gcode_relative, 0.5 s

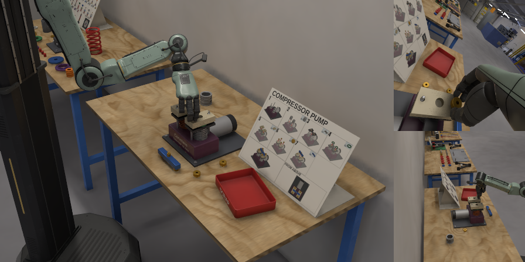R 516 148 190, 1 0 -100, 50 -87 0, 24, tips 19 34 149, 30 77 150, 8 77 150, -13 48 80. Base. Camera 1029 -1315 1103, -27 80 -54, 95 31 -1

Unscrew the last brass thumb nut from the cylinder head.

G91 G1 X0.3 Y0.0 Z-0.3 A0.4 B0.1 C21.2 S3.8
M100 (thumb) 0.9 10.1 -4.2
M100 (index) -0.7 -6.8 -2.6
M100 (middle) 0.0 -5.6 -2.9
M100 (ring) 0.0 0.0 -4.1
